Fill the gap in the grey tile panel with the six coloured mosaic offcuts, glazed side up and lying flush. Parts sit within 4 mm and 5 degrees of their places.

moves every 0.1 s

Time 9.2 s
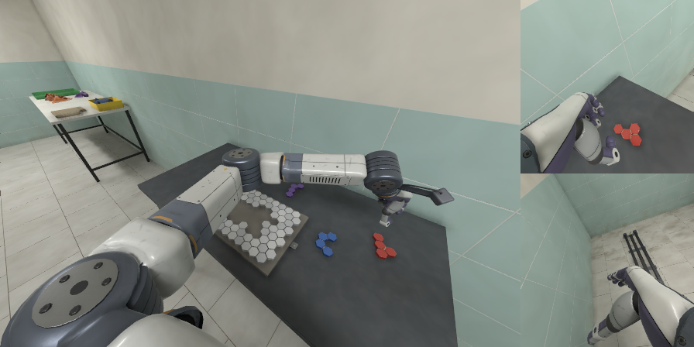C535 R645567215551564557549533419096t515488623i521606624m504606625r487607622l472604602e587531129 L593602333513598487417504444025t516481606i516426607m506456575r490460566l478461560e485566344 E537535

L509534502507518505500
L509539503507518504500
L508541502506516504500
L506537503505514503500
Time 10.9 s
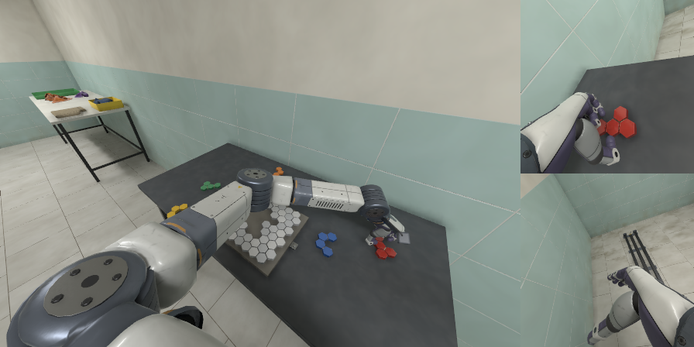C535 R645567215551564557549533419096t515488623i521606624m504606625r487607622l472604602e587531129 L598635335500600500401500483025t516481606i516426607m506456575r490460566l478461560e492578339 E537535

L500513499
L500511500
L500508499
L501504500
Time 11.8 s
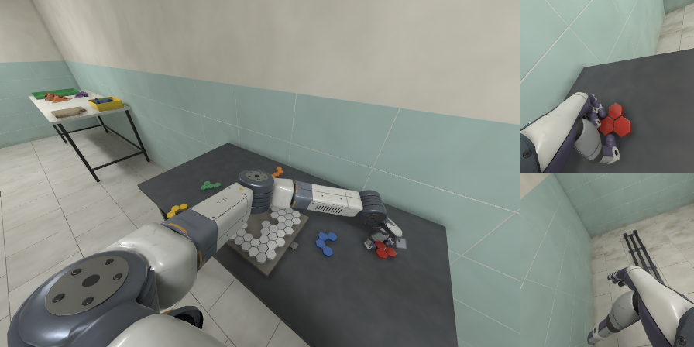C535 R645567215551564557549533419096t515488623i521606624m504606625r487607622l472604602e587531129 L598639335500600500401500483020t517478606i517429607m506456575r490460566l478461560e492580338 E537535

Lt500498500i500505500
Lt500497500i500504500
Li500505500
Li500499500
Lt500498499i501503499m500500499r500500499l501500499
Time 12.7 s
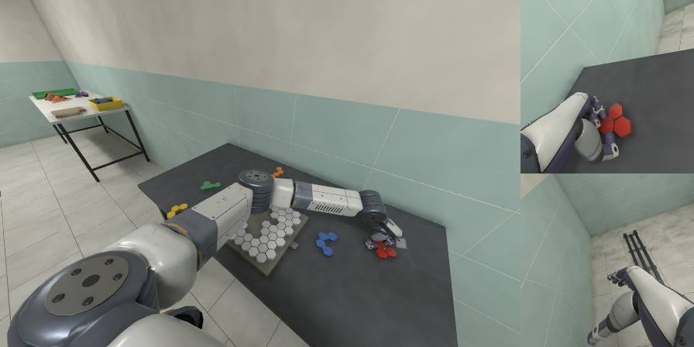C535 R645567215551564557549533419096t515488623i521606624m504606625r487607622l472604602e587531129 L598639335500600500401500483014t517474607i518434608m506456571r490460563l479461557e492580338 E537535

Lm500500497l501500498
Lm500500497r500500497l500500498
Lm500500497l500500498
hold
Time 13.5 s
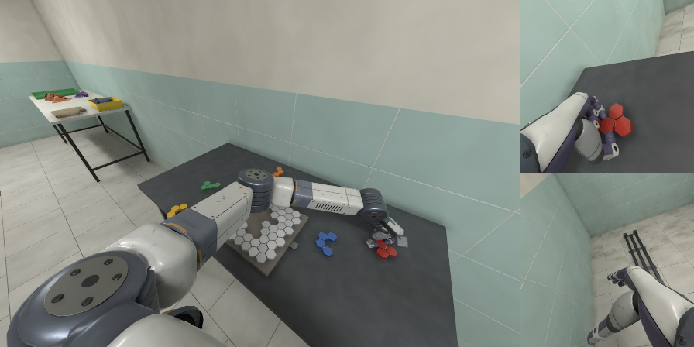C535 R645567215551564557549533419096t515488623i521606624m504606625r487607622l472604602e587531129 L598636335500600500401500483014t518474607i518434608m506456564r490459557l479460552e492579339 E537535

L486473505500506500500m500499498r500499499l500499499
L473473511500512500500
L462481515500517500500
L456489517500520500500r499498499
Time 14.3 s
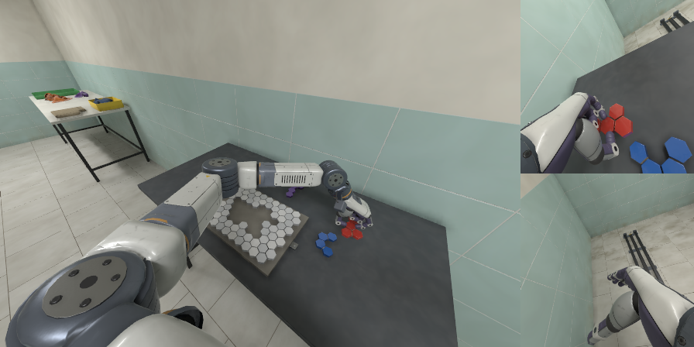C535 R645567215551564557549533419096t515488623i521606624m504606625r487607622l472604602e587531129 L571625345500600501403500525015t518474607i518434608m506455562r490457556l478458551e467575348 E537535

L453501517499521500500
L453501518499521500500
L454500518500521500500
L454500518500521501500
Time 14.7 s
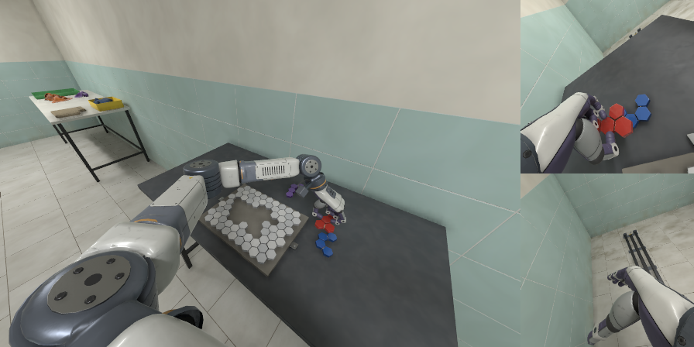C535 R645567215551564557549533419096t515488623i521606624m504606625r487607622l472604602e587531129 L555626351501600500412500548015t518474607i518434608m506455562r490457556l478458551e454577348 E537535

L454500518500521501500e478496500
L454500518500521501500
L453500518500521500500
L454500518500521500500
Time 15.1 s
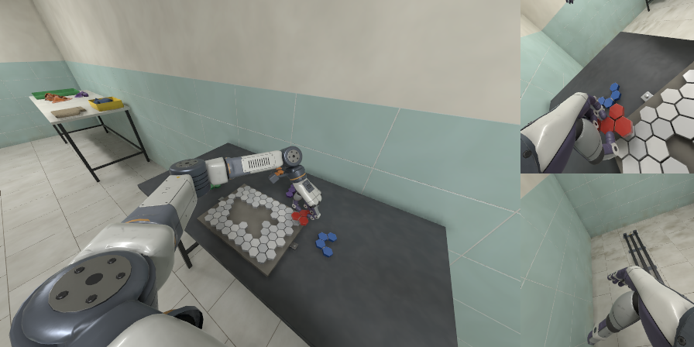C535 R645567215551564557549533419096t515488623i521606624m504606625r487607622l472604602e587531129 L534626359500600501432500573015t518474607i518434608m506455562r490457556l478458551e446576348 E537535

L453500518500521501500
L454500518500521501500
L454500517499521501500e488493499
L454500517500521501500
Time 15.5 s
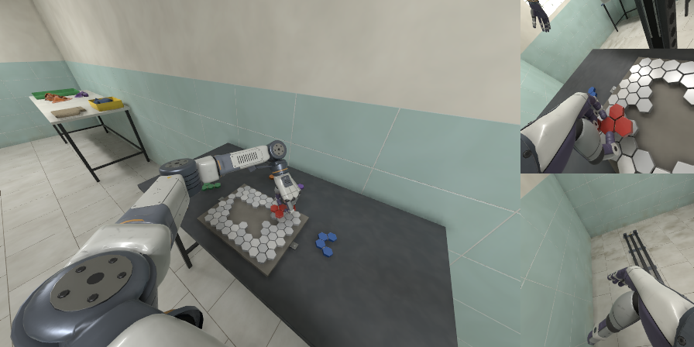C535 R645567215551564557549533419096t515488623i521606624m504606625r487607622l472604602e587531129 L516626366501600500455500589015t518474607i518434608m506455562r490457556l478458551e440575347 E537535

L455500518500521501500
L454500518500521501500
L456500518500521500500
L456500517500520500500
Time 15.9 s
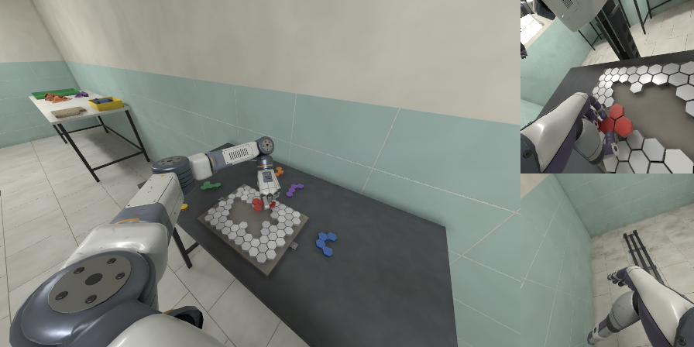C535 R645567215551564557549533419096t515488623i521606624m504606625r487607622l472604602e587531129 L498626373501600500482500598015t518474607i518434608m506455562r490457556l478458551e436574347 E537535

L459501516500518501500
L464503514501516501500
L470505512501514501500e494495499
L476507509500512501500
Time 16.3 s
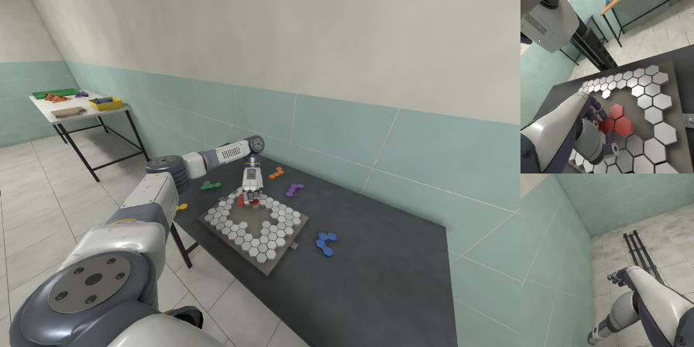C535 R645567215551564557549533419096t515488623i521606624m504606625r487607622l472604602e587531129 L485626378501600500503500600015t518474607i518434608m506455562r490457556l478458551e433572346 E537535

L482508507500509501500
L489509504500505500500
L495507502500502500500
hold
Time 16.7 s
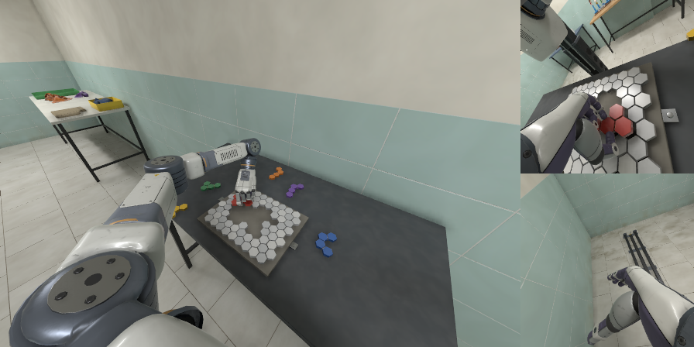C535 R645567215551564557549533419096t515488623i521606624m504606625r487607622l472604602e587531129 L478630380501600500513500599015t518474607i518434608m506455562r490457556l478458551e432573346 E537535

L500501500
hold
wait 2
L501499500501501504500
L501500499501502507500e507496502
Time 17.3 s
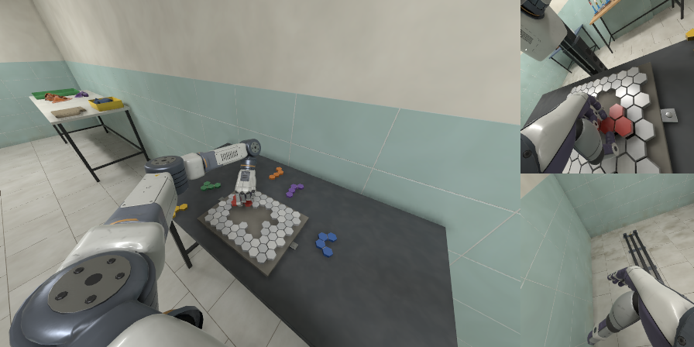C535 R645567215551564557549533419096t515488623i521606624m504606625r487607622l472604602e587531129 L478630380499600500514500599015t518474607i518434608m506455562r490457556l478458551e433573346 E537535

L502501499501502507500
L501502499501501505500e505494502
L500504500
L499505500
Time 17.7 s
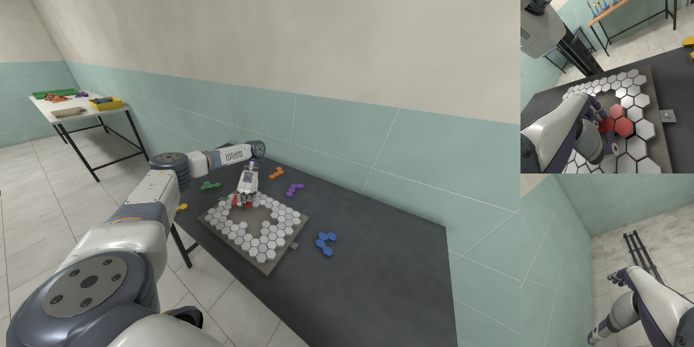C535 R645567215551564557549533419096t515488623i521606624m504606625r487607622l472604602e587531129 L478631380492600502516500599015t518474607i518434608m506455562r490457556l478458551e435571347 E537535

L500507500
L500506500
L500505500
hold
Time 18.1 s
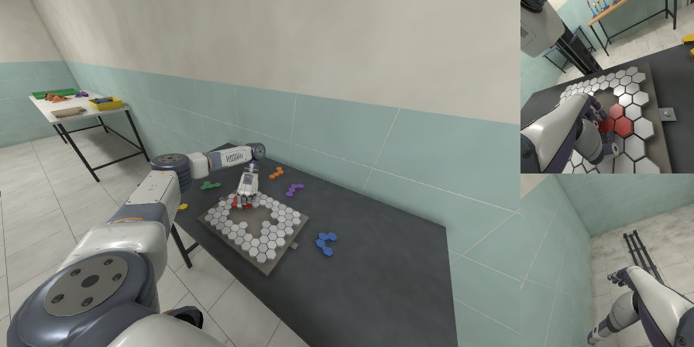C535 R645567215551564557549533419096t515488623i521606624m504606625r487607622l472604602e587531129 L478633380491600502516500599015t518474607i518434608m506455562r490457556l478458551e435572347 E537535

L500501500
hold
hold
Lt500495498i501506498
Lt501500500i500501500
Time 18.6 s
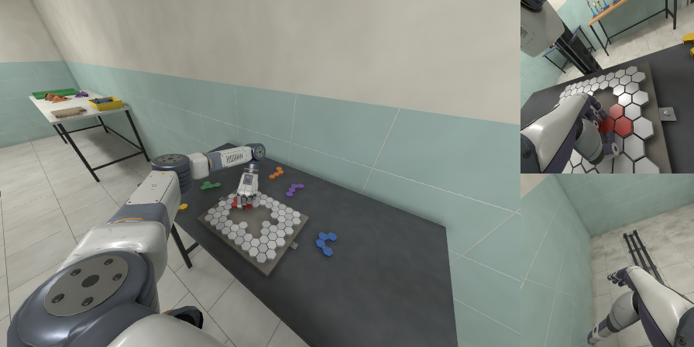C535 R645567215551564557549533419096t515488623i521606624m504606625r487607622l472604602e587531129 L478634380491600502516500599015t518474607i518434608m506455562r490457556l478458551e436572347 E537535

Lt500502500i500498500
Lt499504500i499496500
Lt499503500m500501502r500501501l500501501
Lt499501500m500501506r500501502l501502503
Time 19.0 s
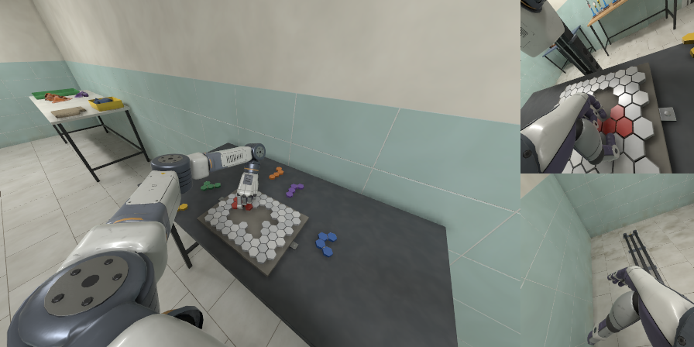C535 R645567215551564557549533419096t515488623i521606624m504606625r487607622l472604602e587531129 L478634380491600502516500599019t517477607i517430608m506455563r490457556l478459551e436572347 E537535

L499498500t499504500i499495500r500502506l501502505
L498493500m500500506r500501504
L492487499500497500500m500500506
L483483499500492499500r500502503l500500502
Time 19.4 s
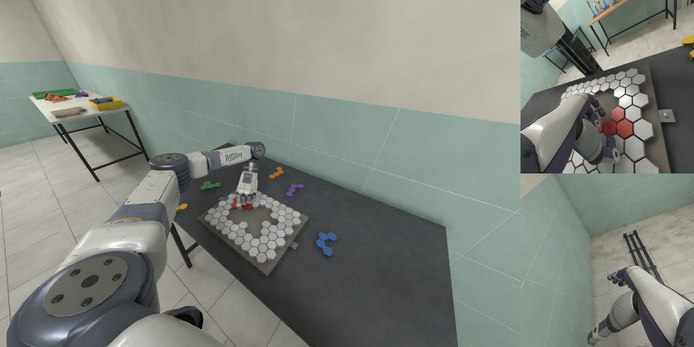C535 R645567215551564557549533419096t515488623i521606624m504606625r487607622l472604602e587531129 L477631380491600502515500599025t516481607i516426608m506456571r490459561l479461556e434571347 E537535

L471484498500487499500m500500503r500502503
L462489498500484498500r500501503l500500502
L456495498499482498500
L453498498499480498500r500499502l501500502
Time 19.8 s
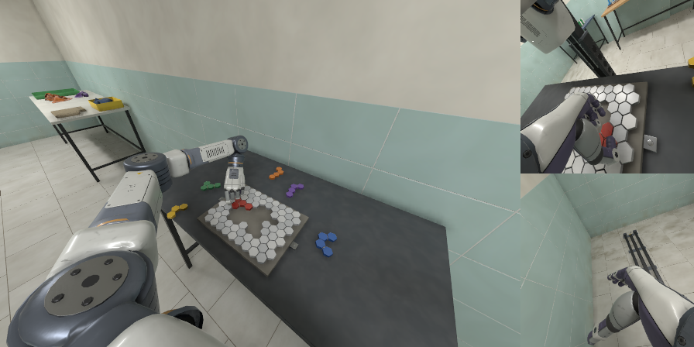C535 R645567215551564557549533419096t515488623i521606624m504606625r487607622l472604602e587531129 L464627379493600500494500600025t516481607i516425608m506456574r490461564l478461558e420569343 E537535

L453499497500479499500
L452500497501479499500
L453500497501480498500
L453500497500480498500
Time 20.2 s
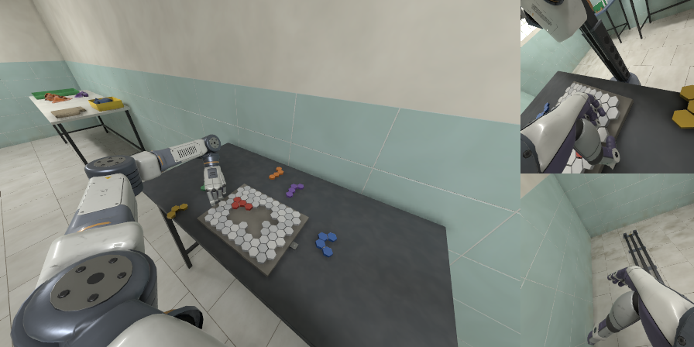C535 R645567215551564558549533419096t515488623i521606624m504606625r487607622l472604602e587531129 L445626378496600499467500594025t516481607i516425608m506456574r490460566l479461559e405566334 E537535

L453500497500480498500
L453500498501480499500
L453500497501480499500
L455501497501481499500
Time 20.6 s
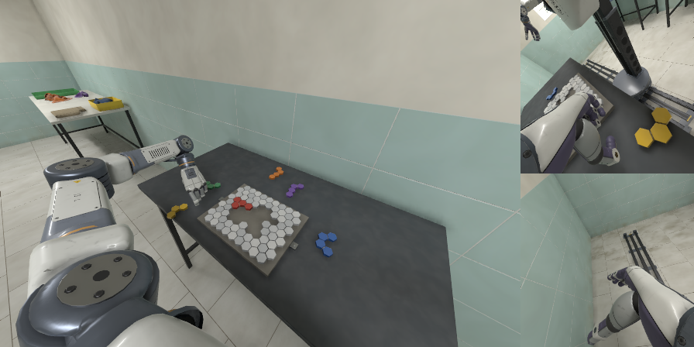C535 R645567215551564557549533419096t515488623i521606624m504606625r487607622l472604602e587531129 L427626377498600499443500582025t516481607i516425608m506456574r490460566l479461559e394563325 E537535

L458503497501482499500
L465506498501485499500
L471510498501487499500
L477514499500490500500
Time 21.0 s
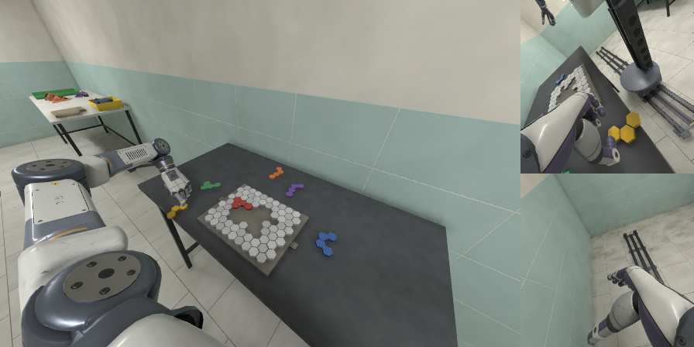C535 R645567215551564557549533419096t515488623i521606624m504606625r487607622l472604602e587531129 L412628376500600500426500567025t516481607i516425608m506456574r490460566l479461559e389559319 E537535

L484514499500493500500
L492512500
L497508500501499500500
hold
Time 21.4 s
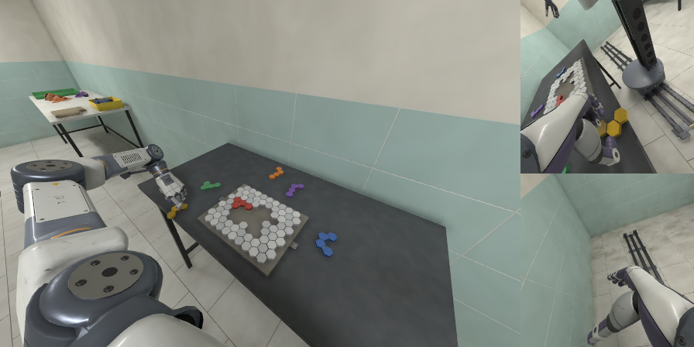C535 R645567215551564557549533419096t515488623i521606624m504606625r487607622l472604602e587531129 L408633376500600500422500563025t516481607i516425608m506456574r490460566l479461559e388560319 E537535

hold
hold
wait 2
L500503500
L500507499499499500500
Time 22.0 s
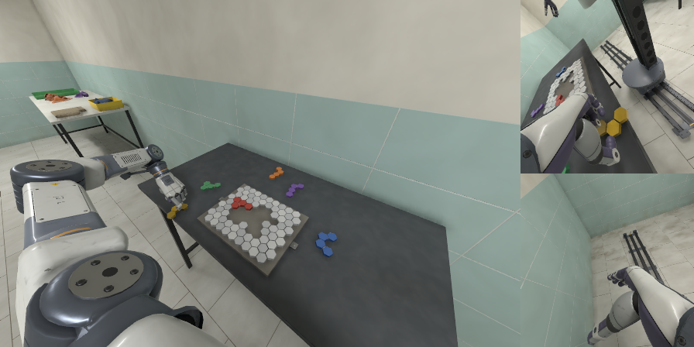C535 R645567215551564557549533419096t515488623i521606624m504606625r487607622l472604602e587531129 L408633376500600500422500562025t516481607i516425608m506456574r490460566l479461559e388560319 E537535

L500511499
L500513500
L500512501
L501508500
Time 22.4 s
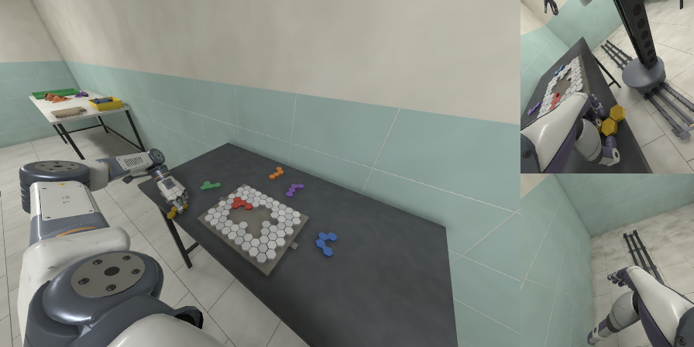C535 R645567215551564557549533419096t515488623i521606624m504606625r487607622l472604602e587531129 L408638376500600499421500562025t516481607i516425608m506456574r490460566l479461559e389561320 E537535

L501504500
hold
hold
Lt501495500i501505500
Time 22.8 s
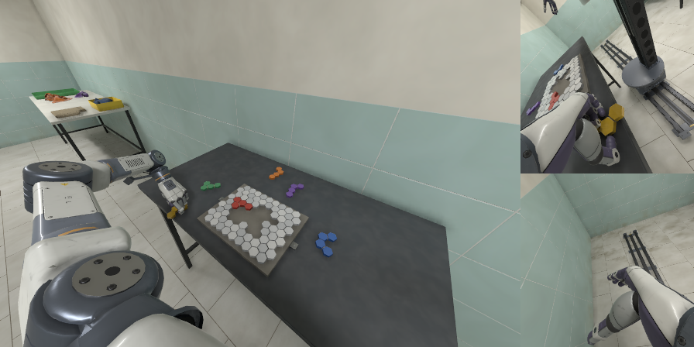C535 R645567215551564557549533419096t515488623i521606624m504606625r487607622l472604602e587531129 L408639376500600500421500562025t516481607i516426608m506456574r490460566l479461559e390561320 E537535

hold
Li501505500
Li501505500
Li501505500
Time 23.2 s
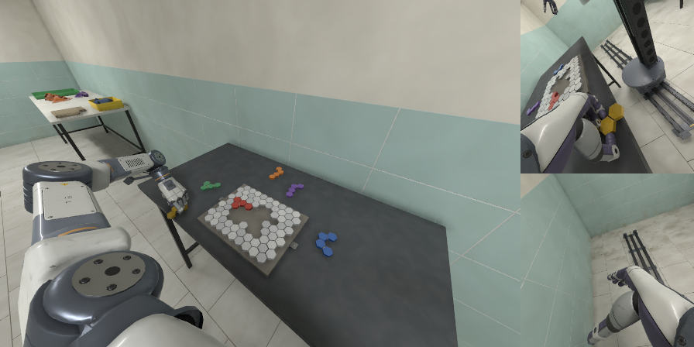C535 R645567215551564557549533419096t515488623i521606624m504606625r487607622l472604602e587531129 L408639376500600500421500562017t517476607i518433608m506456574r490460566l479461559e390561320 E537535

Lt500497500i500505500
Lt499501499i499501499
Lt500497498i500504498m500500499r500500499l500500499
Lt500493497i501507496m500500497r500500497l500500497
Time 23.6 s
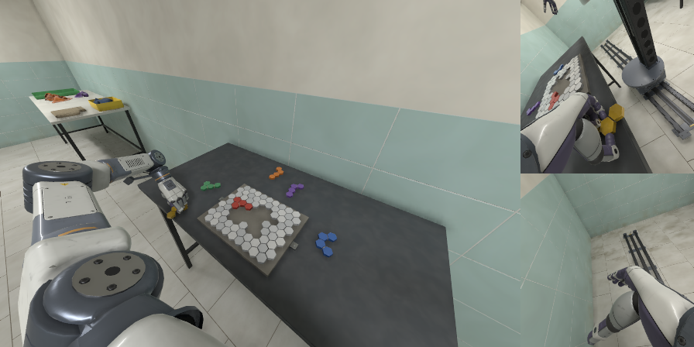C535 R645567215551564557549533419096t515488623i521606624m504606625r487607622l472604602e587531129 L408639376500600500421500562015t517476606i517435608m506456573r490460565l479461559e390561320 E537535

Lt501490497i502509496
Lm500500497r500500497
Lt501490496i502511495m500500497r500500497l501499498
Lm500500497l501499498
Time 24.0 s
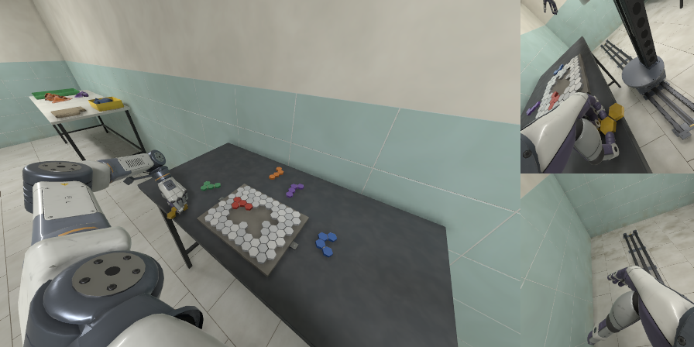C535 R645567215551564557549533419096t515488623i521606624m504606625r487607622l472604602e587531129 L408639376500600500421500562014t518475607i518434608m506456569r490460561l479460556e390561320 E537535

Lt500490496m500500497r500500497l501499498
Lm500500497r500499497l500500498
hold
L500497500m500500497r500499498l500500498
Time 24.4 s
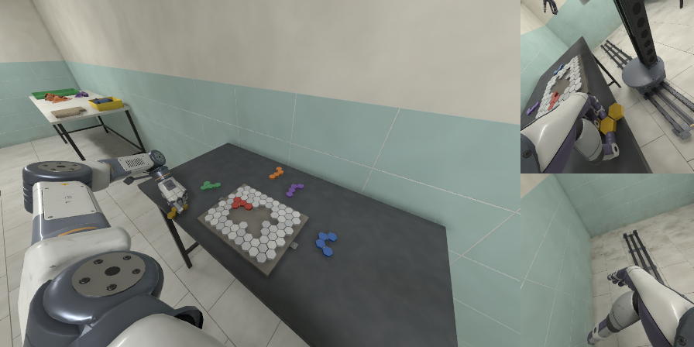C535 R645567215551564557549533419096t515488623i521606624m504606625r487607622l472604602e587531129 L408639376500600500421500562014t518475607i517434608m506456566r490459558l479460553e390561320 E537535

L500493500
L502485499
L506478499500498500500m500499498r500499499l500499499
L517474497500495500500
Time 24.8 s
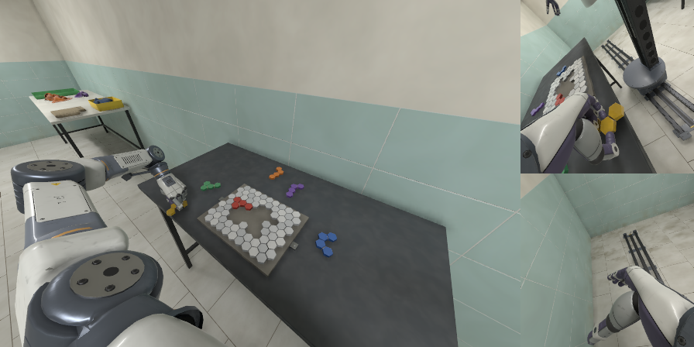C535 R645567215551564557549533419096t515488623i521606624m504606625r487607622l472604602e587531129 L410633375500600500420500560015t518475607i517434608m506455563r490459557l478459552e388560319 E537535

L531474495500490500500
L545481493500486500500r499499499l500499499
Re500500500 L554489492500482499500e491496488
L558496491500481499500
